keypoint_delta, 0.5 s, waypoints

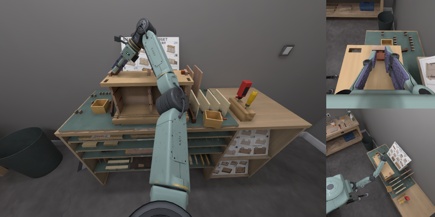R -254 184 593, -73 68 -4, -5 0 100, 21. Base. Camera 509, 0 60 80, 100 0 0

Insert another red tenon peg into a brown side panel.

R491501500497498521499498479 B500500500
